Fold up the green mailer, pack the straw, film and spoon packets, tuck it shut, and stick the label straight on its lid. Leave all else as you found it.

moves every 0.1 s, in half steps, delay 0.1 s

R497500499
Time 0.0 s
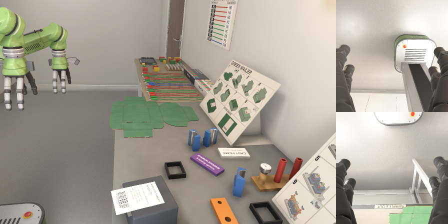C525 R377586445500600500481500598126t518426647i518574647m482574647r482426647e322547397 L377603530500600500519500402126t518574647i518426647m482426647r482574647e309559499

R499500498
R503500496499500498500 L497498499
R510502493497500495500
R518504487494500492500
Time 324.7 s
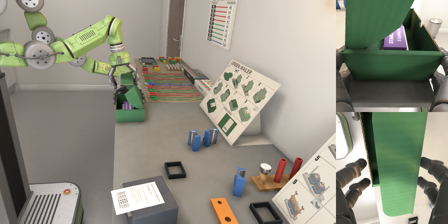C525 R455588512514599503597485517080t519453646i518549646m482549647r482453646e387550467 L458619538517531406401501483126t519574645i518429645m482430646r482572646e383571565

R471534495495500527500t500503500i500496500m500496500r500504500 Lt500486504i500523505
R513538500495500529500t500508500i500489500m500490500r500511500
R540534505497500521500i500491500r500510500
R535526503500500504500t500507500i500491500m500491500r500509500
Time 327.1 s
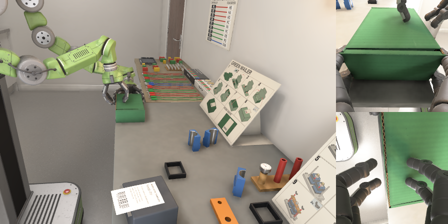C525 R447610510517598503597483517051t519466646i518533646m482533646r482469646e377565462 L458619538517531406402500482126t518574645i518430645m482430646r482572646e383571565

R497504499i500505501m500506501
Ri500504501
R499498498500500500500i500504501
Rm500504501
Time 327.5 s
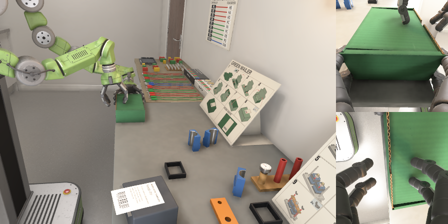C525 R447610510517599503597483517059t519463647i518538647m482538647r482464647e377565461 L458619538517531406402500482126t518574645i518430645m482430646r482572646e383571565

R499500498
Rm500499500
Ri500501500m500497499
hold
R499502498m500497499
R499504498i500499500m500499500
R500506500
hold
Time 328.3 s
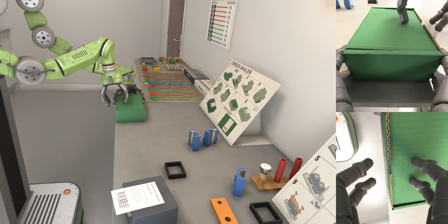C525 R447610510517598503597482517059t519463647i518538647m482537646r482464647e377565461 L458619538517531406402500482126t518574645i518430645m482430646r482572646e383571565

R497504499 Lr500479505
L499498498
Ri500499500 Li500520505m500519504r500480505
Lt500494502i500509503m500509503r500491503
Lt500501500i500500501m500500501r500500501
Li500499500m500499500r500501500
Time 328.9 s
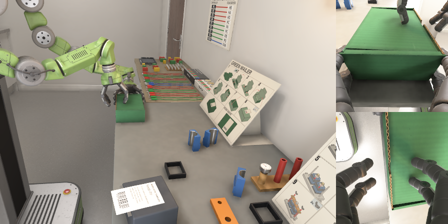C525 R447610510518598503597482516059t519463647i518538647m482537646r482464647e377565462 L458619538517531406402500482126t518575644i518429645m482429646r482573646e383571565

Ri500498500 Lt500501500m500499500r500501500
Lt500501501i500500501m500499500r500501500
Rm500501501 Lt500502500i500499501m500498500r500502500
Lt500505498i500492498m500491497r500507497
Ri500497500 Lt500511493i500487493m500488493r500511493
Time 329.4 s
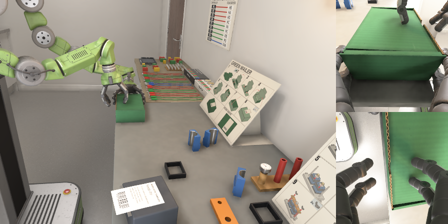C525 R447610510518598503597482516059t519463647i518538647m482537647r482464647e377565462 L458619538517531406402500482126t518581643i518422644m482424645r482578645e383571565

Lt500512491i500485491m500488492r500510493
Lt500505496i500493495
Lt500499500i500499499m500496497
hold
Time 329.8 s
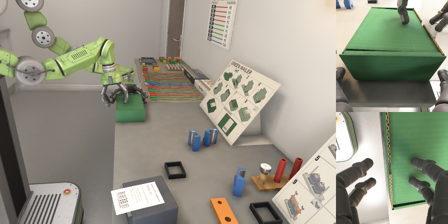C525 R447610510518598503597482516058t519463647i518537647m482537647r482464647e377565462 L458619538517531406402500482126t518590636i518411637m482413638r482588638e383571565

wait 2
Rm500501500
hold
R496480497t500496500i500502500m500506500r500495500 L495492525
R492444497t500500499i500499500m500501501r500501500 L487484569
R497410490t500507500i500494500m500493500r500507500 L484458586
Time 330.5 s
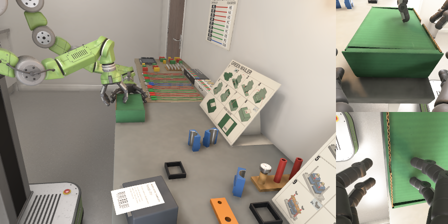C525 R447606510517598503597483517060t519461647i518537647m482540647r482461647e377563462 L458618544517531406402500482126t518588637i518411638m482412638r482588638e384570567

R504400476500500500500t500512500i500488500m500488500r500512500 L487430573i500502501
R521416447501500497500t500512500i500488500m500488500r500512500 L492404542504500500500t500495504i500508505m500505504r500494504
R536448415500500496500t500512500i500488500m500487500r500513500 L497390517509500500500t500489507i500513508m500511507r500489507
R545476393502498495500t500512500i500488500m500487500r500513500 L505396491518502500500t500489507i500512507m500511507r500489507
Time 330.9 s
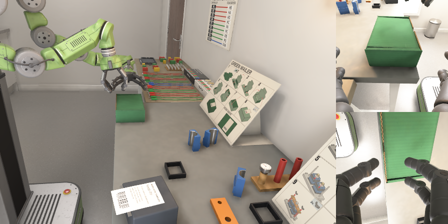C525 R451590501519598504597481517033t519476647i518525647m482526647r482475647e378557460 L456601555518534408402501481126t518583641i518418642m482416641r482583641e381564570

R549488387501498493500t500505500i500495500m500493500r500505500e506514472 L514412473529502499500t500490506i500512505m500512506r500489506
R551492387501498493500t500508497i500487496m500487496r500513496e509516478 L520426463535500498500t500493503i500511502m500511503r500489503
R550492390501498493500t500503500i500497500m500496500r500504500 L521436461538500499500t500494502i500511501m500510502r500489502
R548490389500498491500t500505499i500493498m500493498r500507498 L520440459538500499500t500494500i500512500m500511500r500489500
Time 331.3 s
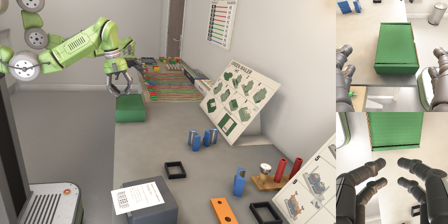C525 R462588478523597506596477518011t519486645i518513645m482513645r482487645e380559454 L460585549518554418402505482122t518571647i518433647m482431647r482569647e380559565

R545490388500498491500t500512495i500484493m500483492r500517492 L518442460538500499500t500494500i500512500m500512500r500488500
R542492387501498488500t500501500i500499500m500498500r500502500 L512456470529500499500t500493500i500511500m500511500r500489500
R537492386501498488500t500504499i500493498m500493498r500507498 L505476484t500491500i500512500m500512500r500488500
R532492384501498488500t500494503i500508504m500507503r500492503 Lt500491500i500512500m500512500r500488500
